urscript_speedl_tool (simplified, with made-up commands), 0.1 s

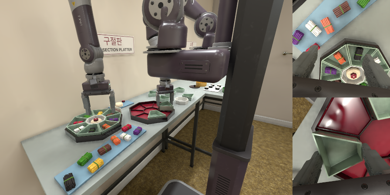R 108 319 787, 0 100 0, -98 0 -21, 80. L -197 223 498, 0 100 0, -100 0 -8, 91. Base. Camera 372, -1 33 94, 100 4 0

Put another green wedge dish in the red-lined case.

right: speedl(in_tool([-0.003, 0.004, 0.023, 0.00, 0.00, 0.00]), a=5)
right: rq_move(55)
left: speedl(in_tool([0.000, 0.000, 0.000, 0.00, 0.00, 0.00]), a=5)
left: rq_move(9)
set_base([0.000, 0.000, 0.00])
